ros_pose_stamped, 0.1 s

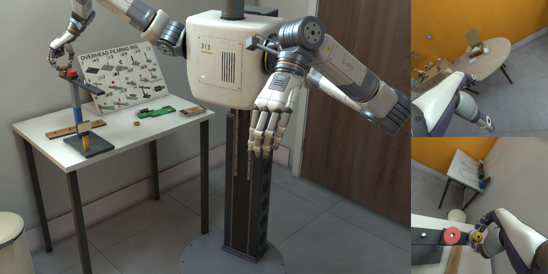R 146 -716 314, 0 0 -100, 78 -63 0, 30, tips 13 24 124, 24 69 126, 6 69 125, -10 42 57, -22 41 52. L 520 348 432, 0 0 -100, -100 0 0, 96, tips 15 12 123, 21 -106 124, 4 -106 125, -13 -107 122, -28 -104 102. Base. Camera 1275 678 841, -76 -48 -45, -54 84 0
right_pose: {position: {x: 0.1459, y: -0.7164, z: 0.3144}, orientation: {x: 0.902, y: 0.432, z: -0.001, w: 0.001}}
right_gripper: {position: 0.0302}
right_thumb: {thumb_x: 0.0129, thumb_y: 0.0237, thumb_z: 0.1241}
right_index: {index_x: 0.0235, index_y: 0.0691, index_z: 0.1258}
right_middle: {middle_x: 0.0063, middle_y: 0.0685, middle_z: 0.1251}
right_ring: {ring_x: -0.0099, ring_y: 0.0417, ring_z: 0.0575}
right_little: {little_x: -0.0220, little_y: 0.0411, little_z: 0.0523}
left_pose: {position: {x: 0.5205, y: 0.3482, z: 0.4321}, orientation: {x: 0.707, y: -0.707, z: 0.000, w: 0.001}}
left_gripper: {position: 0.0960}
left_thumb: {thumb_x: 0.0151, thumb_y: 0.0120, thumb_z: 0.1231}
left_index: {index_x: 0.0211, index_y: -0.1057, index_z: 0.1242}
left_middle: {middle_x: 0.0040, middle_y: -0.1062, middle_z: 0.1253}
left_ring: {ring_x: -0.0125, ring_y: -0.1069, ring_z: 0.1215}
left_little: {little_x: -0.0281, little_y: -0.1044, little_z: 0.1022}
base: {forward: 0.0000, left: 0.0000, turn_left: 0.000}

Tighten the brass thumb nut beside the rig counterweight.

right_pose: {position: {x: 0.1442, y: -0.7178, z: 0.3141}, orientation: {x: 0.803, y: 0.596, z: 0.000, w: -0.003}}
right_gripper: {position: 0.0235}
right_thumb: {thumb_x: 0.0149, thumb_y: 0.0297, thumb_z: 0.1241}
right_index: {index_x: 0.0235, index_y: 0.0621, index_z: 0.1248}
right_middle: {middle_x: 0.0063, middle_y: 0.0645, middle_z: 0.1251}
right_ring: {ring_x: -0.0099, ring_y: 0.0397, ring_z: 0.0665}
right_little: {little_x: -0.0210, little_y: 0.0391, little_z: 0.0593}
left_pose: {position: {x: 0.5196, y: 0.3472, z: 0.4329}, orientation: {x: 0.707, y: -0.707, z: 0.000, w: 0.000}}
base: {forward: -0.0001, left: -0.0001, turn_left: 0.000}
